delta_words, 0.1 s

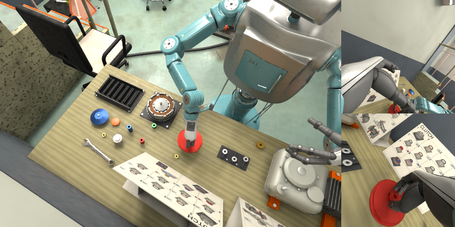R 87 895 308, -1 100 0, -14 0 -99, 28, tips 15 24 124, 24 67 125, 6 66 125. L 360 513 189, -70 26 67, 70 7 71, 96, tips 15 12 123, 21 -106 124, 4 -106 125. Base. Camera 977, -1 90 44, 100 1 0

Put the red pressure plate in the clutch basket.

R left 15 up 34 away 22 tipaway 0 close 15t502521494i498489497m500490496 L right 0 B500500500
